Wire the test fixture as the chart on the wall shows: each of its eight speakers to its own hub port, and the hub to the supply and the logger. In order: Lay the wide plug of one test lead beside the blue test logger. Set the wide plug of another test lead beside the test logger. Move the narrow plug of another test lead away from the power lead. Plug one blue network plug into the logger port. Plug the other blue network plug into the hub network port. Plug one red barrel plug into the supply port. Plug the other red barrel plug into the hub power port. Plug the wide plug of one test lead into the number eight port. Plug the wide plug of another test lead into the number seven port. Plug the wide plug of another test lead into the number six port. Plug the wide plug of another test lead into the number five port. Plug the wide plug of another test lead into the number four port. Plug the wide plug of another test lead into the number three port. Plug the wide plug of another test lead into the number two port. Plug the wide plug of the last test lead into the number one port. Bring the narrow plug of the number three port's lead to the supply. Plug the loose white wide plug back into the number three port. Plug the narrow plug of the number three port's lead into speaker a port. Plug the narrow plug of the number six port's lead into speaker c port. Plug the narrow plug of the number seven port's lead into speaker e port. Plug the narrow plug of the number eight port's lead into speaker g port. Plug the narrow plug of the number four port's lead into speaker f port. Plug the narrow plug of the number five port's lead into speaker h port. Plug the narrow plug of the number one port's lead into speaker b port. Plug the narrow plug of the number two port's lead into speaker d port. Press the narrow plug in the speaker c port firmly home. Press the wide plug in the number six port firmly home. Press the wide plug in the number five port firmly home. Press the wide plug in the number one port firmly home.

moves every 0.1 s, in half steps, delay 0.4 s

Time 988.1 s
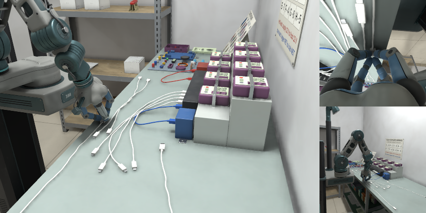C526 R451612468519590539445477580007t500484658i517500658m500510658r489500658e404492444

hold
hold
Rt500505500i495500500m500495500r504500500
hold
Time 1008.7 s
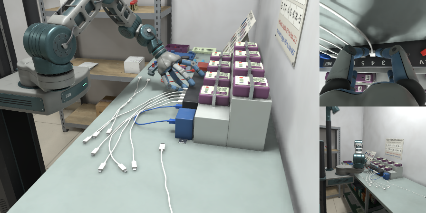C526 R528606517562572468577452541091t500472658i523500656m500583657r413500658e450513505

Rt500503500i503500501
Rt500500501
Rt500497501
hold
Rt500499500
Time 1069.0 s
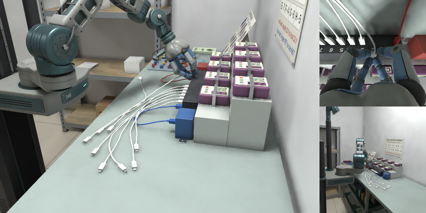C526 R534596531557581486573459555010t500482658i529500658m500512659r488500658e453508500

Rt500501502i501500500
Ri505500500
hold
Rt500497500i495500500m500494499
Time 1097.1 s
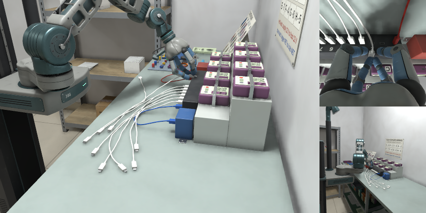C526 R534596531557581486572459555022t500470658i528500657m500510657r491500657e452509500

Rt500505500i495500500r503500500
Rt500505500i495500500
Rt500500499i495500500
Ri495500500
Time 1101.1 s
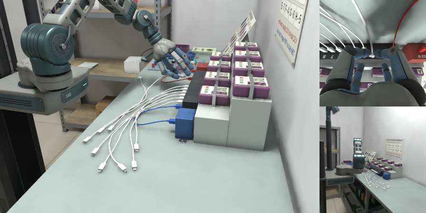C526 R521598534560578484572456554058t500478657i519500656m500555668r447500667e445507502

R500504500499500497500
hold
hold
Rm500505499r495500499
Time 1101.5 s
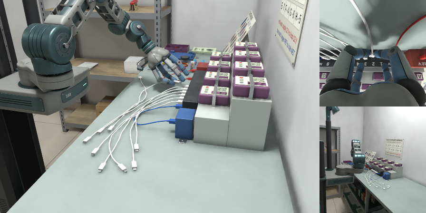C526 R518605535565573480570452553058t500478657i519500656m500555668r447500667e443512508

hold
Rm500505499r495500499
Rm500505498r495500498
Rm500505498r495500498
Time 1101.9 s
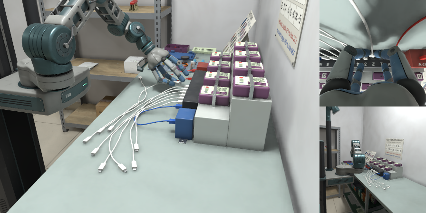C526 R518605535566573480569452553058t500478657i519500656m500555668r447500667e443513509

Rm500505498r495500498
Rm500505498r493500498
hold
hold
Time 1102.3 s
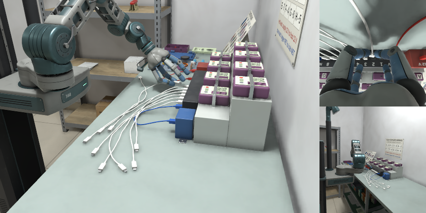C526 R518605535566573480570452553065t500478657i519500656m500562666r440500665e443513509

Rm500505498r495500498
Rm500505498r490500498
Rm500505498r489500498
Rm500505497r489500497
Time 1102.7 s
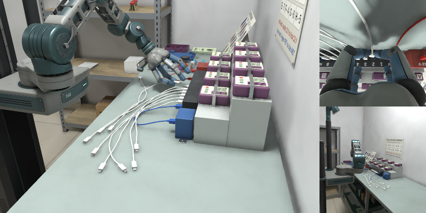C526 R518605535566573480569452553069t500478657i519500656m500566664r434500664e443513509

Rm500505497r491500497
Rm500507497r491500497
Rm500509497
hold
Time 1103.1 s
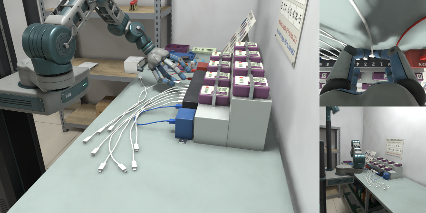C526 R518605535566573480569452553075t500478657i519500656m500572662r422500661e443513509

hold
R504502500
R513502500496498498500
R526504498494496499500
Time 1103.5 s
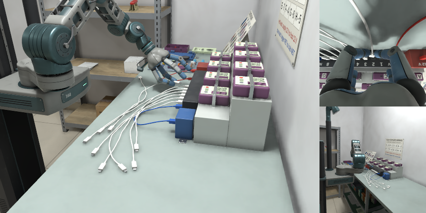C526 R518605535566573480569452553084t500478657i519500656m500581658r414500658e443513509

R534504495492494498500
R532504494493494496500
R527502496493496496500
R519500498496498498500
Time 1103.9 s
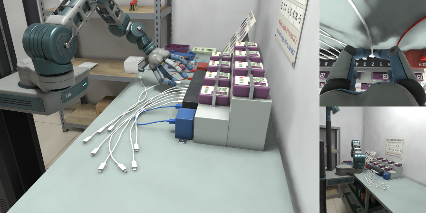C526 R520605535566572480569452555085t500478657i519500656m500582658r414500658e443514509

R512500499
hold
hold
hold
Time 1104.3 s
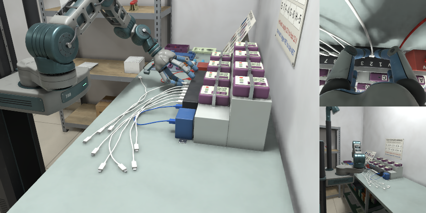C526 R527606534568570478566454560086t500478657i519500656m500582658r414500658e448516511

R501500498
R505498498
R508498497e502508496
R507500499
R508500497
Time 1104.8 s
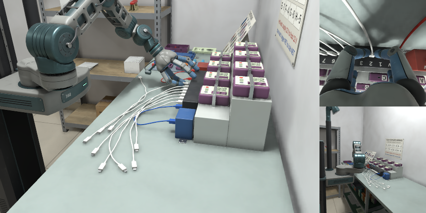C526 R527606534568570478566454560086t500478657i519500656m500582658r414500658e448516511

R508500497
hold
hold
hold
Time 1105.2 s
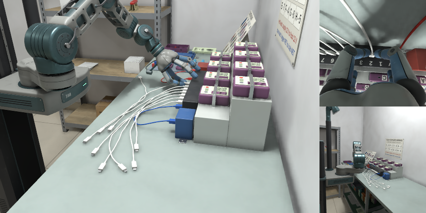C526 R529606533568570478566454560086t500478657i519500656m500582658r414500658e448517510

R504500497r499500499
R506500496
R509500496
R512500495
R512500495
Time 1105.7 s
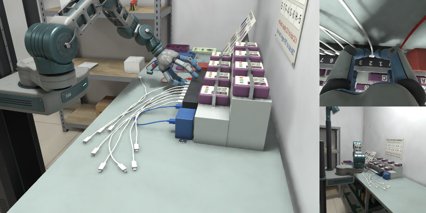C526 R529606533568570478566454560086t500478657i518500656m500582658r414500658e449517510

R513500493
hold
hold
R509498496
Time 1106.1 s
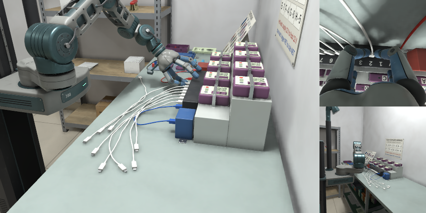C526 R530606533568570478566455560086t500478657i518500656m500582658r413500657e449517510

R506500496t500508497i489500494
R505500498
R503500499
R501500498
